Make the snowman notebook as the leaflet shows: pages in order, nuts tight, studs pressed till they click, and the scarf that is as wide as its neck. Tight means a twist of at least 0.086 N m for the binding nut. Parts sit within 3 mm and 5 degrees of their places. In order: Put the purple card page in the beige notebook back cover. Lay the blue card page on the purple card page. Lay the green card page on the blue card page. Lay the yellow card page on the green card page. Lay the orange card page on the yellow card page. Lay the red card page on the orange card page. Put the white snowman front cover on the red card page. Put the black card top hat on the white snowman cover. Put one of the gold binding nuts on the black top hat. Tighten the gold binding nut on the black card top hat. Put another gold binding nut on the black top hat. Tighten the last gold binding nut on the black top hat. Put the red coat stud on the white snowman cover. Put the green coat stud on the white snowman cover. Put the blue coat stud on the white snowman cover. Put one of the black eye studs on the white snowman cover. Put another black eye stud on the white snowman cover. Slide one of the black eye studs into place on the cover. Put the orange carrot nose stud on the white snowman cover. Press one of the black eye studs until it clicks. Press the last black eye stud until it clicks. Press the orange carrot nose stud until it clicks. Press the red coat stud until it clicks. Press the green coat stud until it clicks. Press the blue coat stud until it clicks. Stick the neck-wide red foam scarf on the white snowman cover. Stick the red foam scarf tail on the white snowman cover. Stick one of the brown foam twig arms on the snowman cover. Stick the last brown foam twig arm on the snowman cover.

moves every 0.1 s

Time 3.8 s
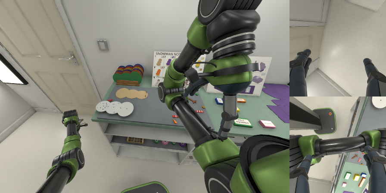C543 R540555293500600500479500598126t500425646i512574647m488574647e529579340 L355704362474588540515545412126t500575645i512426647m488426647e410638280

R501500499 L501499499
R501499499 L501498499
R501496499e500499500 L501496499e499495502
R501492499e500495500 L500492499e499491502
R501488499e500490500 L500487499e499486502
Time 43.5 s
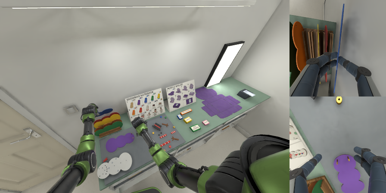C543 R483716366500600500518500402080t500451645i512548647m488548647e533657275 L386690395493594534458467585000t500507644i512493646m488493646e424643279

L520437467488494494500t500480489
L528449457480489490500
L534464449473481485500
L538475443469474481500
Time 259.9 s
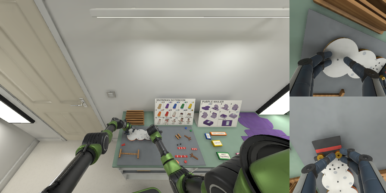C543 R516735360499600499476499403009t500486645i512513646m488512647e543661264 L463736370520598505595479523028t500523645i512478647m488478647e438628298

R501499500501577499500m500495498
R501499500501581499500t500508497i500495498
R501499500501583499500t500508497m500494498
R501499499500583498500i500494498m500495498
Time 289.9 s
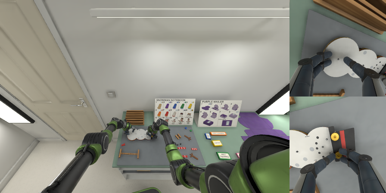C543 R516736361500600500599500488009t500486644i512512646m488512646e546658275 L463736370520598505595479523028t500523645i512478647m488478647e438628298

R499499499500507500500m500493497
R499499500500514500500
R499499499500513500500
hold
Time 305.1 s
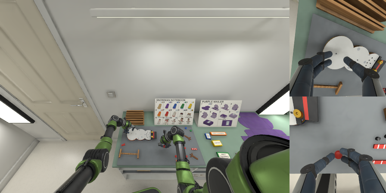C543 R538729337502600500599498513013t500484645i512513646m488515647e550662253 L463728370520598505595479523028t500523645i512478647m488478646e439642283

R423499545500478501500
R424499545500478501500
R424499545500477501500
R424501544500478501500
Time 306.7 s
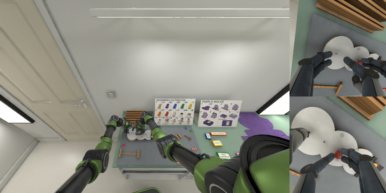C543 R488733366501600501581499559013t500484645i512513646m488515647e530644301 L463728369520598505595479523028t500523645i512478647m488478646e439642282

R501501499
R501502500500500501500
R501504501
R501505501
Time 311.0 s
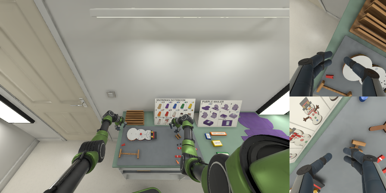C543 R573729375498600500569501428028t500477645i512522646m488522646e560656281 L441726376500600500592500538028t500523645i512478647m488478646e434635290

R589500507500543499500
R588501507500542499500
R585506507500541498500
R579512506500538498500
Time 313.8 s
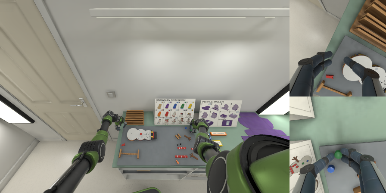C543 R620741380500600501500501400015t500483646i512515646m488515646e580643298 L441726376500600500592500538028t500523645i512478647m488478646e434635290

Rt500505500i500496500m500496500
Rt500501500i500499500m500499500
Rt500503498i500498499m500498499
hold
Rt500505498i500497499m500497499
Rt500505499
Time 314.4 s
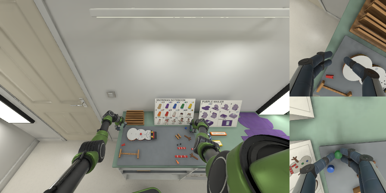C543 R620741380500600501500501400012t500485645i512514646m488514646e580643298 L441726376500600500592500538028t500523645i512478647m488478646e434635290

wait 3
R499498497
R498494497
R492485497500499500500
R483475497500497499500
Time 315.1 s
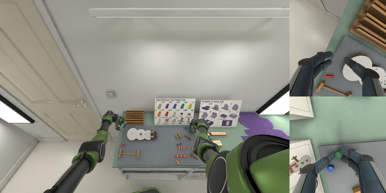C543 R619740380500600501501501400012t500485645i512514647m488514647e579644296 L440726376500600500592500538028t500523645i512478647m488478646e433635290

R467468495500493499500
R451466494500489500500
R436472493500485500500
R426481492500483500500
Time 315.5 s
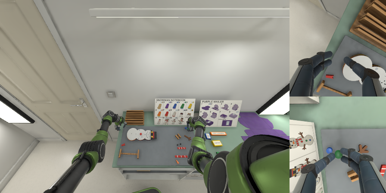C543 R607731379501600501510501401012t500485645i512514647m488514647e569652286 L440726376500600500592500538028t500523645i512478647m488478646e433635290

R420490492499482500500
R418495492499481500500
R417498492499481501500
R417499491500481501500
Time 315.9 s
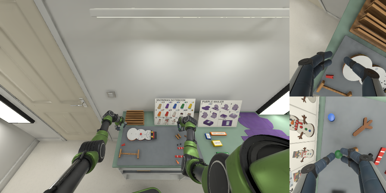C543 R582729377501600500530500404012t500485645i512514647m488514647e560657279 L441726376500600500592500538028t500523645i512478647m488478646e434635290

R417499491500481501500
R417499491500481501500
R417499492500481501500
R417500492500481501500
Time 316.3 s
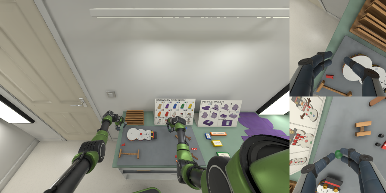C543 R556729375501600500548500412012t500485645i512514647m488514647e553659274 L441726376500600500592500538028t500523645i512478647m488478646e434635290

R417500492500480500500
R417500492500480500500
R417499492500481500500
R417499492500481501500
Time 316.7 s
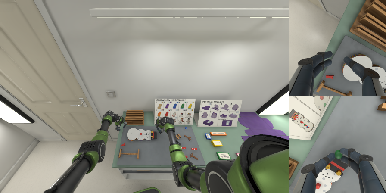C543 R531729373501600500566499425012t500485645i512514647m488514647e548659273 L441726376500600500592500538028t500523645i512478647m488478646e434635290

R417499493500481501500
R417500493500481501500
R418501492500481501500
R418502492500481501500
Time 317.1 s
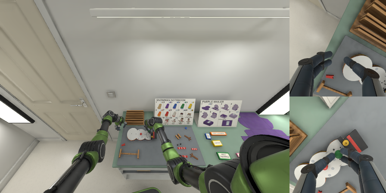C543 R505729371501600500580499439012t500485645i512514647m488514647e542657277 L441726376500600500592500538028t500523645i512478647m488478646e434635290

R421506492500481501500
R427509493500483501500
R442511494500486501500
R458510495500490501500
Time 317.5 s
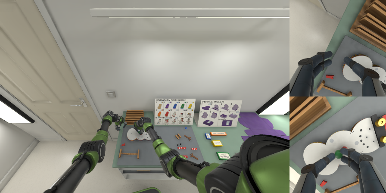C543 R482732369501600500590499456012t500485645i512514647m488514647e533653284 L441726376500600500592500538028t500523645i512478647m488478646e434635290

R476507497
hold
R496500498
hold
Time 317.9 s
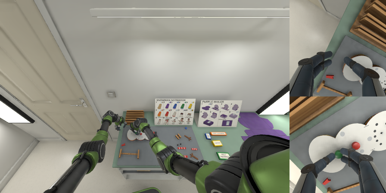C543 R476734368500600500592500460012t500485645i512514647m488514647e530652287 L441726376500600500592500538028t500523645i512478647m488478646e434635290

hold
hold
R501500499
hold
R501502499
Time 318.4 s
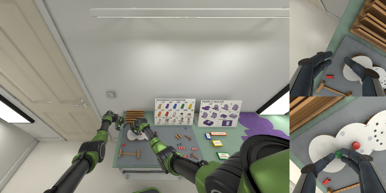C543 R476734368500600500592500460012t500485645i512514647m488514647e530652287 L441726376500600500592500538028t500523645i512478647m488478646e434635290

R502502499
R502504499
R501505499
R501505499
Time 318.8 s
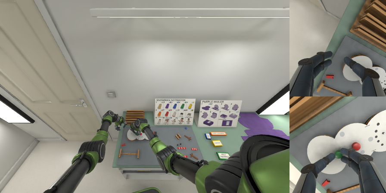C543 R476735368500600500592500460012t500485645i512514647m488514647e530651287 L441726376500600500592500538028t500523645i512478647m488478646e434635290

Rt500502499
Rt500501500i500499500m500499500
R500500499t500499500i500501500m500501500
Rt500498500i500502500m500502500
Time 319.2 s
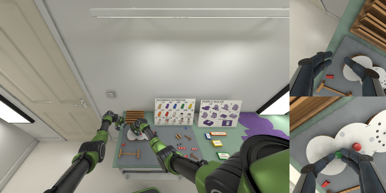C543 R476736368500600500592500460014t500484646i512515647m488515647e530651288 L441726376500600500592500538028t500523645i512478647m488478646e434635290

Rt500497500i500504500m500504500
Rt500496500i500504500m500504500
Rt500497500i500503500
hold
hold
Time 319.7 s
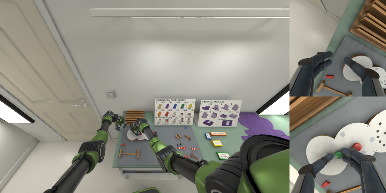C543 R476736368500600500592500460022t500480646i512519647m488519647e530651288 L441726376500600500592500538028t500523645i512478647m488478646e434635290

hold
R501496499 L485499497500497500500
R502493499 L470498496500494500500
R509487500500502500500 L457498495500492500500
R519482501500505500500t500497500i500503500m500503500 L454498495500491500500
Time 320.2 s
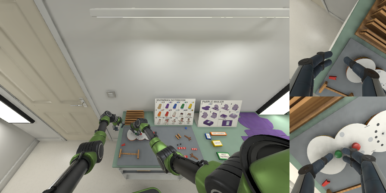C543 R476735368500600501592500460022t500480646i512519647m488519647e530652287 L434726376500600500591500542028t500523645i512478647m488478646e431636289

R537480503500509500500 L465499495
R555482506500513500500
R570487508500517500500
R578492509500519500500
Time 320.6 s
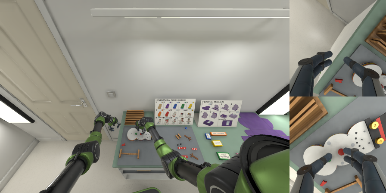C543 R491729370500600501586500449028t500477646i512522647m488522647e537655282 L426726375500600500588500547028t500523645i512478647m488478646e428636289

R582496510500521500500 L501498499
R582498510500521500500
R582499509500521500500
R582499510500521499500
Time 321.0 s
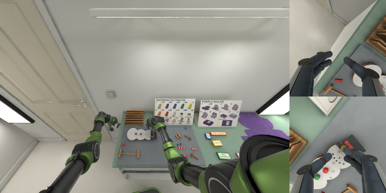C543 R515728374499600500573501431028t500477646i512522647m488522647e544658277 L425726375500600500588500547028t500523645i512478647m488478646e427635289

R582500509500521499500
R582500510500521499500
R583500510500520499500
R583499510500520499500
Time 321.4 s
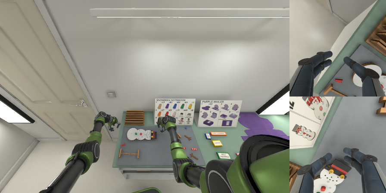C543 R541729377499600500556501417028t500477646i512522647m488522647e550658277 L425726375500600500588500547028t500523645i512478647m488478646e427635289

R583499510500520499500
R582499510500521500500
R582499510500521500500
R582499510500521499500
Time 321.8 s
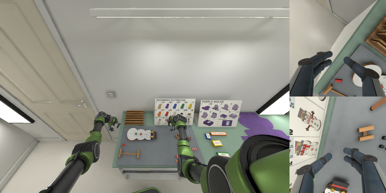C543 R567729381499600500536501407028t500477646i512522647m488522647e556656280 L425726375500600500588500547028t500523645i512478647m488478646e427635289

R582500509500521499500
R581502509500521499500
R578507509500520499500
R572512508500518499500
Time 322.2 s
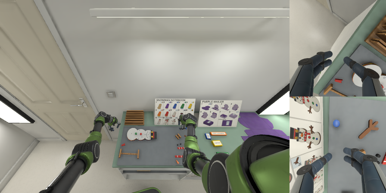C543 R592730384499600500514500401028t500477646i512522647m488522647e565652288 L425726375500600500588500547028t500523645i512478647m488478646e427635289

R557514506500514499500
R541512504501510499500
R523508502501506499500
hold
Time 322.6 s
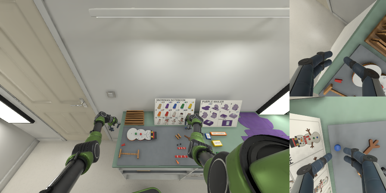C543 R607734386499600500501500400028t500477646i512522647m488522647e572647295 L425726375500600500588500547028t500523645i512478647m488478646e427635289

hold
hold
hold
hold
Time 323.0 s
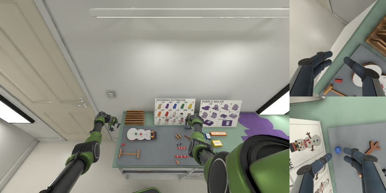C543 R608734386500600500500500400028t500477646i512522647m488522647e573646296 L425726375500600500588500547028t500523645i512478647m488478646e427635289

hold
hold
R498499499
hold
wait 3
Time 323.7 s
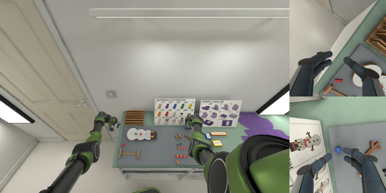C543 R608735386500600500500500400028t500477646i512522647m488522647e573646296 L425726375500600500588500547028t500523645i512478647m488478646e427635289

R500503499
R500508500
R500513500
R500517499
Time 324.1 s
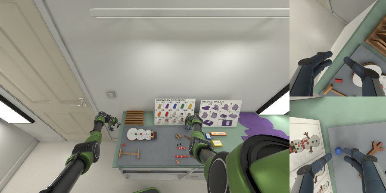C543 R608738387500600500500500400028t500477646i512522647m488522647e574645298 L425726375500600500588500547028t500523645i512478647m488478646e427635289

R500515499
R500511498
R500506498
R499502498
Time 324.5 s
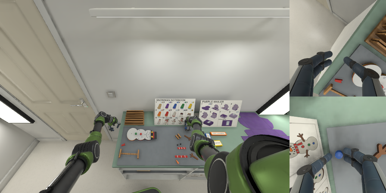C543 R608741387500600500500500400028t500477646i512522647m488522647e575642301 L425726375500600500588500547028t500523645i512478647m488478646e427635289

hold
Rt500505500i500496500m500496500
Ri500495500m500495500
Rt500505500
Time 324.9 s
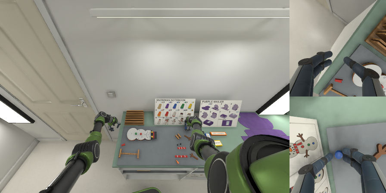C543 R609741387500600500500500400022t500480646i512519647m488519647e576641302 L425726375500600500588500547028t500523645i512478647m488478646e427635289

Rt500501500i500495500m500495500
Ri500495500m500495500
Ri500495500m500495500
Ri500495500m500495500
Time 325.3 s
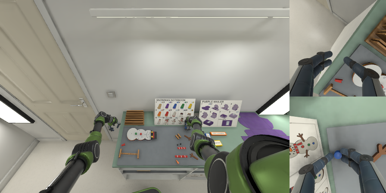C543 R609741387500600500500500400017t500480646i512514647m488514647e576641302 L425726375500600500588500547028t500523645i512478647m488478646e427635289

Ri500495500m500495500
Ri500495500m500495500
Ri500495500m500495500
Ri500495500m500495500
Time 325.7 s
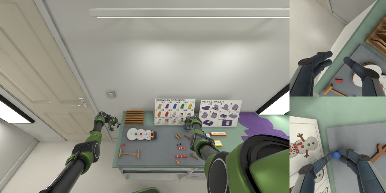C543 R609741387500600500500500400014t500479646i512510647m488511647e576641302 L425726375500600500588500547028t500523645i512478647m488478646e427635289

Rt500505498i500498499m500498499
Rt500506498
Rt500507498i500498499m500498499
Rt500506499
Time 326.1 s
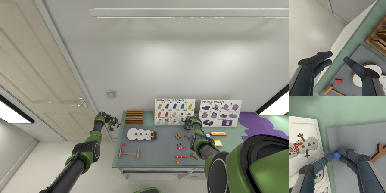C543 R609741387500600500500500400013t500481646i512510647m488511647e576641302 L425726375500600500588500547028t500523645i512478647m488478646e427635289

Ri500497499
hold
hold
R499497497
R498494497
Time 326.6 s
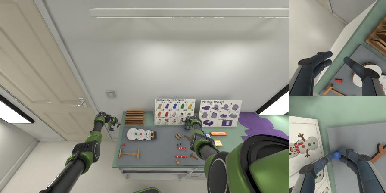C543 R608741387500600501500501400013t500481646i512511647m488511647e576641302 L425726375500600500588500547028t500523645i512478647m488478646e427635289

R492485497500498500500
R483475496500496500500i500496499m500496499
R467467494500493500500
R450465492500489500500
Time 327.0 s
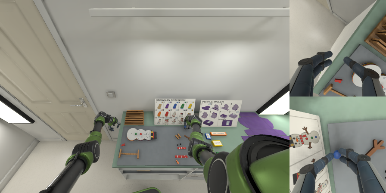C543 R604736386500600501504501400012t500481646i512511647m488511647e571647295 L425726375500600500588500547028t500523645i512478647m488478646e427635289

R436472490500486500500
R426481489500483500500
R420490488499482500500
R418495488499481500500
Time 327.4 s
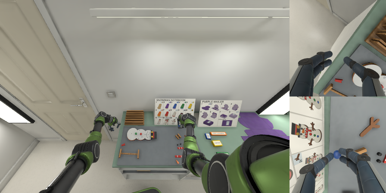C543 R584729384500600501520501402012t500481646i512510647m488511647e561654285 L425726375500600500588500547028t500523645i512478647m488478646e427635289

R417497488500481500500
R417498488500481500500
R417499488500481501500
R417499488500481501500
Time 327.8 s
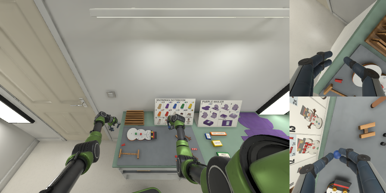C543 R558728380501600500539500408012t500481646i512511647m488511647e554657279 L425726375500600500588500547028t500523645i512478647m488478646e427635289

R417499489500480501500
R417500488500480501500
R418500489500481501500
R418500488500481501500
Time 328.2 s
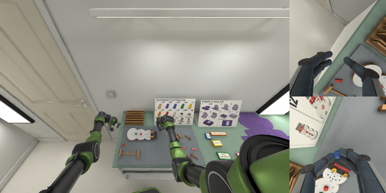C543 R532728377501600500558500418012t500481646i512510647m488511647e548658277 L425726375500600500588500547028t500523645i512478647m488478646e427635289

R418499489500481500500
R418499488500481500500
R417499488500481501500
R417499488500481501500
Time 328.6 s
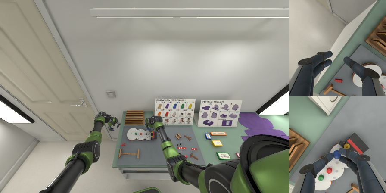C543 R507729374501600500573500432012t500481646i512511647m488511647e541657279 L425726375500600500588500547028t500523645i512478647m488478646e427635289

R417500489500481501500t500504499m500495498
R418502489500481501500
R421506489500482501500
R427509489500483501500
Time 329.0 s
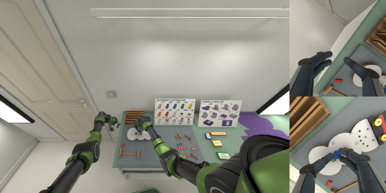C543 R481729371501600500585500448012t500481646i512510647m488510647e532653285 L425726375500600500588500547028t500523645i512478647m488478646e427635289

R442510491500486501500
R458509493500490501500
R476506495
hold
